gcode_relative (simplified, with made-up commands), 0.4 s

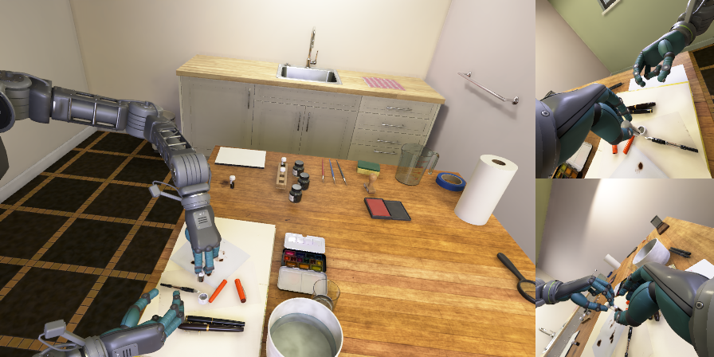R 514 -121 1019, 17 98 -10, 99 -17 -1, 31, tips 15 24 125, 24 70 126, 6 69 125, -10 40 66. L 567 -21 1013, 0 -1 -100, -48 87 -1, 11, tips 15 -33 124, 24 -58 125, 5 -61 125, -10 -43 55. Base. Camera 685 -546 1594, 3 85 -53, 100 2 8

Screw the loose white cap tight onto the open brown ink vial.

T1 G91 G1 X1.5 Y11.2 Z5.0 A2.0 B-0.5 C0.0 S31.0
T2 G91 G1 X-4.4 Y8.6 Z8.9 A0.2 B0.2 C16.2 S0.0
